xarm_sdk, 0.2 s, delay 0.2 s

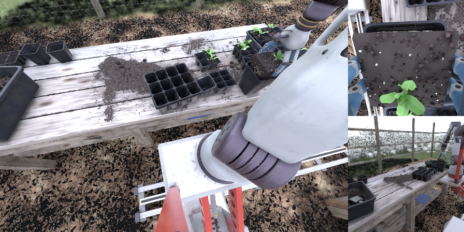R 553 -367 1088, 1 0 -100, 100 1 1, 111, tips 19 -65 148, 18 62 148, -18 62 147, -18 -62 147. Base. Camera 207 176 1470, 42 -10 -90, -22 -97 0
arm.set_servo_cartesian([552.7, -366.7, 1088.4, 179.7, 0.0, 90.4])
arm.set_gripper_position(746)
arm.move_thumb(18.5, -64.6, 147.5)
arm.move_index(18.4, 62.0, 147.6)
arm.move_middle(-18.4, 62.2, 147.1)
arm.move_ring(-18.4, -62.3, 147.3)
base.move(0.0, 0.0, 0.0)

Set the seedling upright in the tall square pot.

arm.set_servo_cartesian([551.7, -366.2, 1068.2, 179.6, 0.1, 90.4])
arm.set_gripper_position(649)
arm.move_thumb(18.5, -62.6, 148.7)
arm.move_index(18.4, 56.5, 148.5)
arm.move_middle(-18.4, 54.5, 148.7)
arm.move_ring(-18.4, -53.4, 149.0)
base.move(0.0, 0.2, 0.0)
